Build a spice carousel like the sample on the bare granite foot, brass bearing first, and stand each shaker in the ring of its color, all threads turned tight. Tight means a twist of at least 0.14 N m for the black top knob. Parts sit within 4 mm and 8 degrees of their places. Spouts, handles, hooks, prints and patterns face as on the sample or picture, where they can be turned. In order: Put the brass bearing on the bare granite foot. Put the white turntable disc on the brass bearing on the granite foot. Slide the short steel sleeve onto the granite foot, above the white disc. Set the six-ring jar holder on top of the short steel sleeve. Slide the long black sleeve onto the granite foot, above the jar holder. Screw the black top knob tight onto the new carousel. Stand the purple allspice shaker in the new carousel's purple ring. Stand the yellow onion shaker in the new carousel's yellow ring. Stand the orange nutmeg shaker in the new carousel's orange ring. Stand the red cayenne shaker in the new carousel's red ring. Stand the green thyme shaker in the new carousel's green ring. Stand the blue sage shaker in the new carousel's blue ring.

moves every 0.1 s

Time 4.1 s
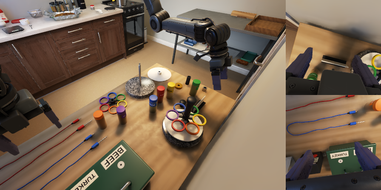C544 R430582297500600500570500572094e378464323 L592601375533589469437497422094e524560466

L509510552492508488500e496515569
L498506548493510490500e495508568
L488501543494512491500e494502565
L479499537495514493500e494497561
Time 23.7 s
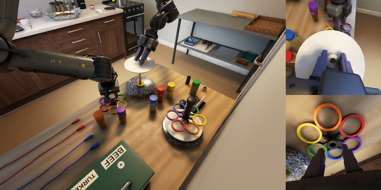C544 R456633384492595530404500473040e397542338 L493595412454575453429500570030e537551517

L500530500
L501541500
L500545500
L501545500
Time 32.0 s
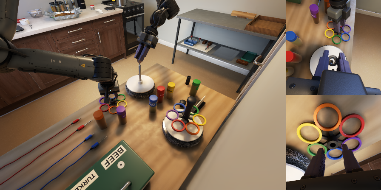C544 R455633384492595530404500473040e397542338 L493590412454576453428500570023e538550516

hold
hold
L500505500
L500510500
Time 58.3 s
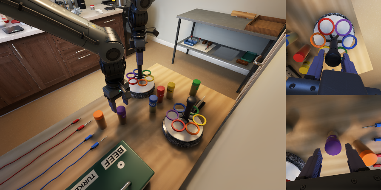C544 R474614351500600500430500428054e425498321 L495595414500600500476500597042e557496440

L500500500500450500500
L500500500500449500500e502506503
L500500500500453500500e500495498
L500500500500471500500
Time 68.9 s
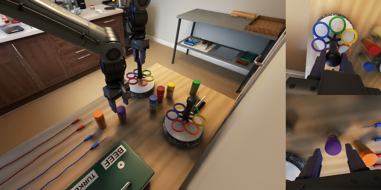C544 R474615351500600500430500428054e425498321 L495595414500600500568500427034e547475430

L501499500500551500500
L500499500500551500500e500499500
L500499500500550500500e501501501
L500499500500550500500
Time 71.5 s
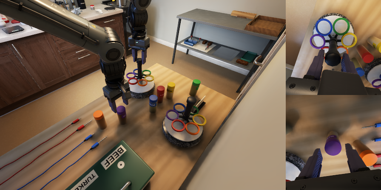C544 R474615351500600500430500428054e425498321 L495595414500600500593500463042e553484434

L500500500500450500500
L500500500500450500500
L500500500500450500500e502510504
L500500500500449500500
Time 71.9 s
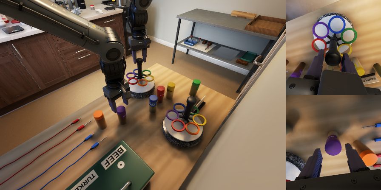C544 R474614351500600500430500428054e425498321 L495595414500600500593500537042e555489437

L500500500500449500500
L500500500500450500500
L500500500500450500500e502509504
L500500500500450500500
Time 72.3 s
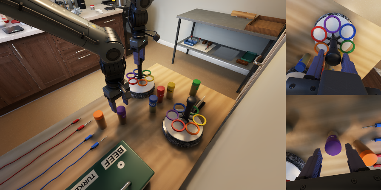C544 R474615351500600500430500428054e425498321 L495595414500600500541500591042e556493439

L500500500500450500500
L500501500500450500500e501508503
L500500500500450500500e499496498
L500500500500449500500e498495497
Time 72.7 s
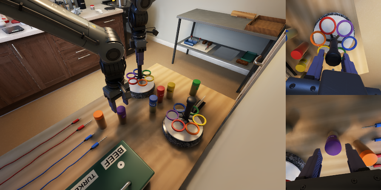C544 R474615351500600500430500428054e425498321 L495595414500600500466500594042e557496440

L500500500500450500500
L499500501500453500500
L500500500500471500500
L500500500500490500500
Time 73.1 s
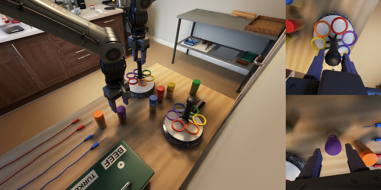C544 R474615351500600500430500428054e425498321 L495595414500600500417500556042e557498441

hold
L500500500500500500486
hold
hold
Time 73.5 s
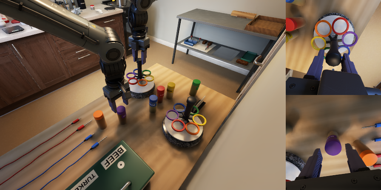C544 R474615351500600500430500428054e425498321 L495595414500600500416500555042e557498441

hold
hold
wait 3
L500500500500522500500e498493496
L500500500500543500500
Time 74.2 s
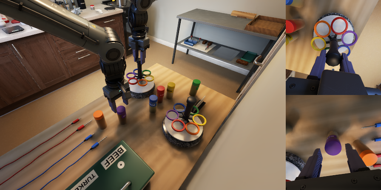C544 R474615351500600500430500428054e425498321 L495595414500600500424500565035e557497440

L500500500500550500500
L500500500500550500500
L500500500500550500500e496489494
L500500500500550500500
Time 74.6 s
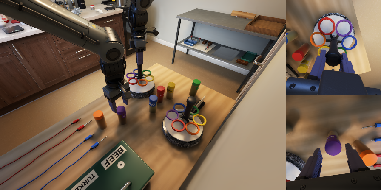C544 R474614351500600500430500428054e425498321 L495595414500600500490500600035e556493438

L500500500500551500500
L500500500500551500500e497487494
L500500500500550500500
L500500500500550500500
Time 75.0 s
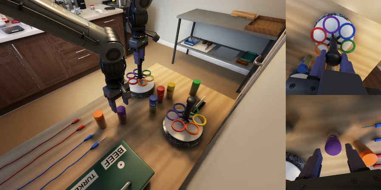C544 R474615351500600500430500428054e425498321 L495595414500600500562500578035e554488436

L500500500500550500500
L500500500500550500500e495487494
L500500500500551500500
L500499500500551500500
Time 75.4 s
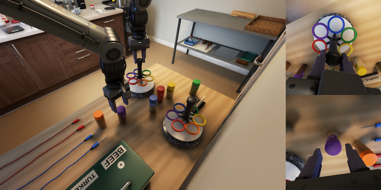C544 R474614351500600500430500428054e425498321 L495595414500600500597500523035e552483434

L500499500500550500500
L501499500500550500500e493487494
L501499500500550500500
L501499500500550500500
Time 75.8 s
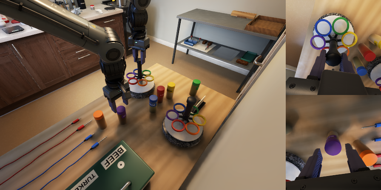C544 R474615351500600500430500428054e425498321 L495595414500600500581500441035e549478431

L501499500500551500500
L501499500500551500500
L501499500500550500500e497497498
L501499500500550500500
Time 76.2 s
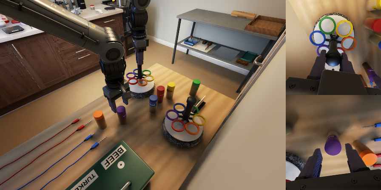C544 R474614351500600500430500428054e425498321 L495595414500600500517500401035e547474430

L501499500500551500500e501500501
L501499500500547499500e503504502
L501499500500530500500
L500499500500512500504
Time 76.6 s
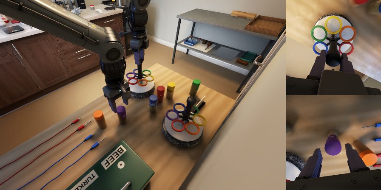C544 R474614351500600500430500428054e425498321 L495595414500600500456500410035e548475430

hold
hold
hold
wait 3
R500510500
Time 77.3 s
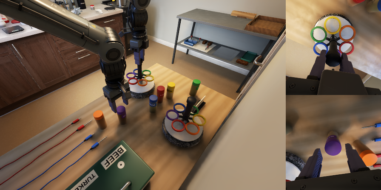C544 R474615351500600500430500428054e425498321 L495595414500600500455500411035e547475430

R500519501
R500518501e497517502
R500512500e494515501
hold
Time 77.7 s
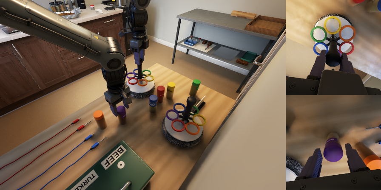C544 R474621351500600500430500428054e425504322 L495595414500600500455500411035e547475430

R501501500
hold
R500500501500500500460 L499499500500500500512
R500500501500500500460
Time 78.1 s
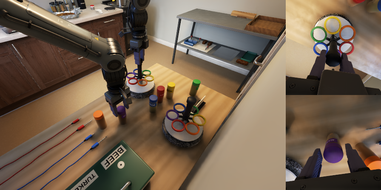C544 R474622351500600500430500428054e425504322 L495595414501600500455500411035e547475430

R500500500500500500460
hold
R499500500500500500460
R500500500500500500490
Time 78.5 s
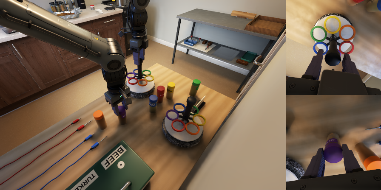C544 R474622351500600500430500428040e425504322 L495595414500600500454500411047e547475430

R500500500500500500490
R500500500500500500490
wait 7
R500490503 L510500496500498500500
R501478507 L520501492500494500508
R503470519 L531507487500490500500
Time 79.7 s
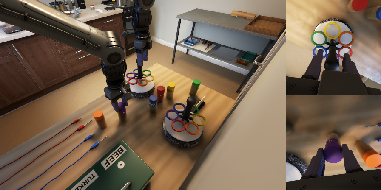C544 R474615353500600500430500429040e424502321 L501595412500600500460500408047e549474432

R503468532 L537514483500488500500e521518522
R504470541 L541519483500487500500
R504473543e525491508 L541520483500487500500
R504475544e529490510 L541519481499487500500e513522517
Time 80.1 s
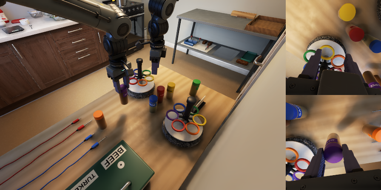C544 R476602371500600500430500428040e431498323 L518603403500600500479500402055e557481439

R504476545 L541520482499487500500e512525517
R504478547 L541521484500487500500e505520508
R504481547 L539519482500488500500e501514503
R505488549e542496527 L530516486500491500500
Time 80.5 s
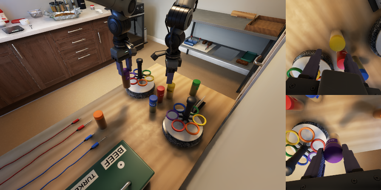C544 R478594391500600500430500428040e447496330 L536612395500600500498500400055e560491444

R505495551e546492534 L518512492500494499500
R505500551e543500538 L508506496
R504502549e538502540
R503503539e530495534 L500500500499500500500
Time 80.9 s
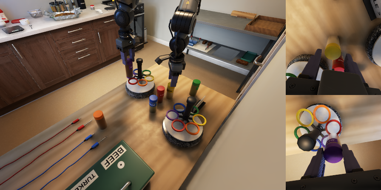C544 R481594413500600500430500428040e466495346 L539614394500600500501500400055e559493443

R503503524e519495524
R501503511
hold
L500499500
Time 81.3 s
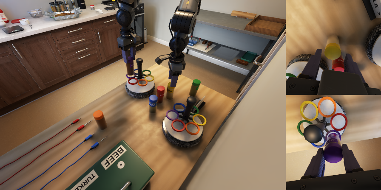C544 R481595418500600500430500428040e471494353 L539615394500600500501500400055e559493443

hold
hold
R500505500
R501511500
R501518500
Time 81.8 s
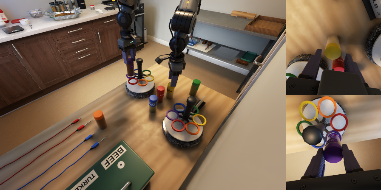C544 R482597418500600500430500429040e471496353 L539614394500600500501500400055e559493444

R500523500 L500502500
R500525500 L500510500
R499524500 L500517501
R499517500 L500516500
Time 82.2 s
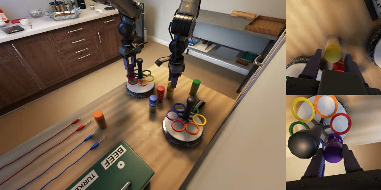C544 R482607418500600500430500428040e471503354 L539617394500600500501500400055e559496443

R500509500 L500512500
L501506500
hold
L500500500
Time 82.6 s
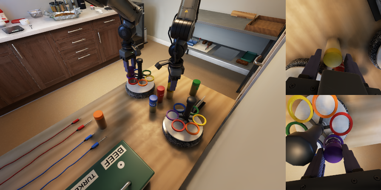C544 R481610418500600500430500428040e471504354 L539622394500600500501500400055e558498442

R500501499500500499510 L500500500500500500460
R500501499500500499508 L500500500500500500460
L500500500500500500460
R501501500
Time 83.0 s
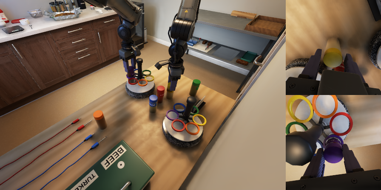C544 R481610418501600500430500428048e470505354 L539622394500600500501500400055e558498442

hold
R500500500 L500499500500500500460
L500499500500500500490
L500500500500500500490
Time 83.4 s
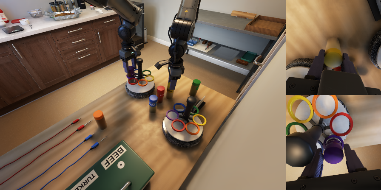C544 R481610418501600500430500428048e471505354 L539622394500600500501500400041e558498442

L500500500500500500490
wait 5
R500489500 L499493500
R499478497500501500506 L498485501
R496469488500504500500 L496476502
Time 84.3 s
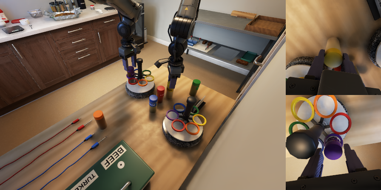C544 R481606417501600500430501429048e470502353 L538619394500600500501500400041e559496443

R491466479500507501500 L491472505
R486474467500510501500e478476469 L486471506
R482488459500512500500e468483462 L484473508
R481498454500513500500e461491463 L482475509
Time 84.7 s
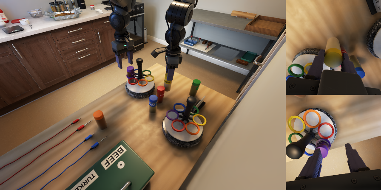C544 R475595404501600500420500440054e460492340 L533606397500600499501499400041e561488446

R481504454500514500500 L480476510
R481508455500514500500 L480477511
R480509455500514500500 L478478511
R481509455500514500500 L476483512
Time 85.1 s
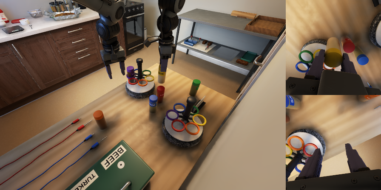C544 R466597384501600500409501458054e439491325 L524596402500600499501499400041e562481447

R481510454500513500500e450496480 L473490514
R481510454500513500500e445502483 L472496515
R482509455500514500500e442508487 L473501514
R481509455500514501500e446507492 L479503511
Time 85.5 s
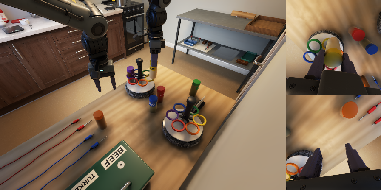C544 R459601366501600500403501475054e415492318 L514593408500600499501499400041e561481445

R482511455500513500500e448509497 L486503507
R483518459499512500500e457511499 L493502504
R484524465499511500500
R493524478500507500500
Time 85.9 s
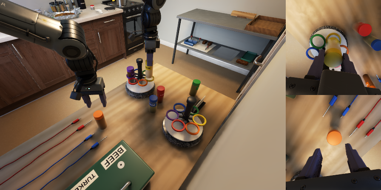C544 R450608348500600500400500495054e396496318 L508594411500600500501500400041e560483443

R497520491
R500511499
hold
R500500500
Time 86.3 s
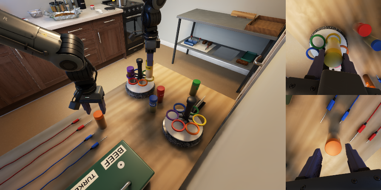C544 R449615344500600500400500499054e396499318 L509594411500600500501500400041e560483443

hold
L500501500
L501505500
L501511500
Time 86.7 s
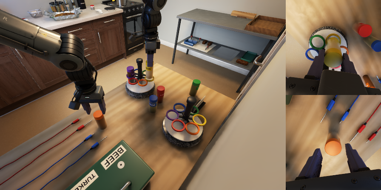C544 R449615344500600500400500499054e396499318 L509596411500600500501500400041e560483443

L501518500
R500501500 L500523500
R500509500 L500525500
R500517500 L500524500
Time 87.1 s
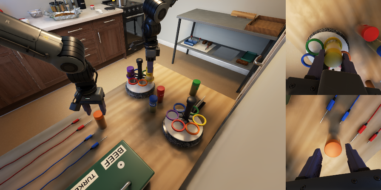C544 R449616344500600500400500499054e397500318 L509605411500600500501500400041e559490442

R501517501 L500517500
R500512500 L500509500
R501506500
hold
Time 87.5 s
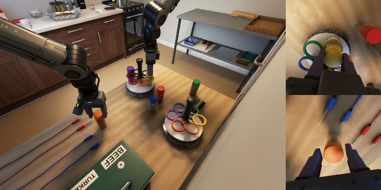C544 R449622344500600500400500499054e399503319 L509610411500600500501500400041e558494442

hold
R500499500500500500460 L500501500500500500510
R500499500500500500460 L500501500500500500508
R500500500500500500460
hold
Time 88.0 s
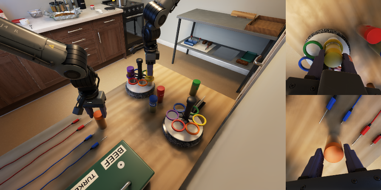C544 R449622344500600500400500499041e399503319 L509610411500600500501500400046e558494442

R499500500500500500460
R499500500500500500490
R500500500500500500490
R500500500500500500490
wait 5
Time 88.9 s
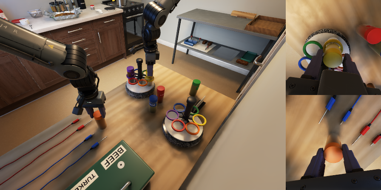C544 R449622344500600500400500499040e398503319 L509610411500600500501500400049e558494442

R502489502500501500500 L502489499500499500500
R506477507 L507478499500498500506
R518472518500502500500e517489498 L522474497500493500500
R527473531500504500500e531493499 L535476496501488500500
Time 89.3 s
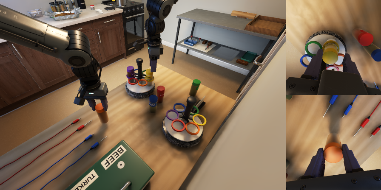C544 R452614348500600500400500501040e401500318 L513603410500600500506500400049e561488445

R533476538500505500500e542497502 L546487495501485500500
R533479539500505500500e548499506 L549500494500484500500e515501528
R533481540500505500500e550500509 L551507495500483500500e512512528
R534481540500505500500 L551509495500483500500
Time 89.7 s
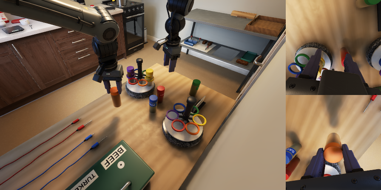C544 R469603367500600500400500509040e421499320 L537601407500600500533500406055e567487457

R534481540500505500500 L550510494500483500500
R534481540500506500500 L551510494499483499500
R534482540500506500500e551489523 L551510494499484499500
R534484541501505500500e552484529 L550511495500484500500
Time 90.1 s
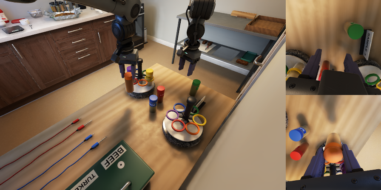C544 R485595384500600500402500518040e443497328 L560606404500600500556500417055e569491462

R534490540500505500500e547490531 L549513494500484500500
R533497540500505500500e543495534 L545516494500485500500
R526502532500504500500e533494529 L531518496500489500500
R517503520500503499500e521496521 L516517498500494499500
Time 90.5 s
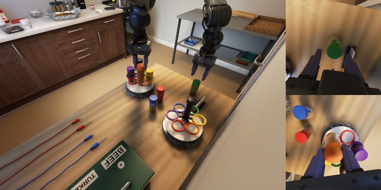C544 R498594399500600500403500524040e462494342 L576613401499600501571501430055e567497459

R508502509 L505510499
hold
hold
hold
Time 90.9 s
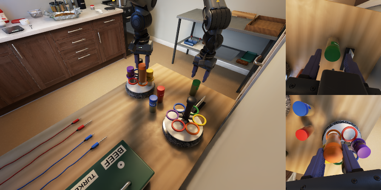C544 R499595401501600500403501525040e465494344 L577614401500600500572500430055e567498458

R500505500
R501512500500500501500
R501519500
R500523500
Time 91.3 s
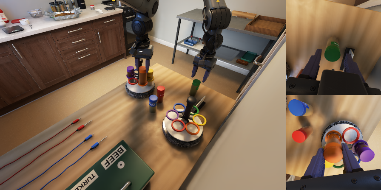C544 R499601401500600500403500525040e465497345 L577614401500600500572500430055e567498458

R500525499
R500524499
R500517500
R500510500500500500510
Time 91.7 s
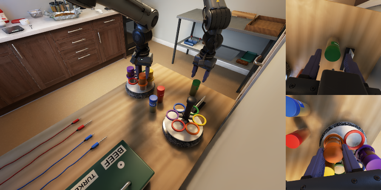C544 R499610401500600500403500525040e465503347 L577614401500600500572500430055e567498458

R500504500500500500508
hold
hold
hold
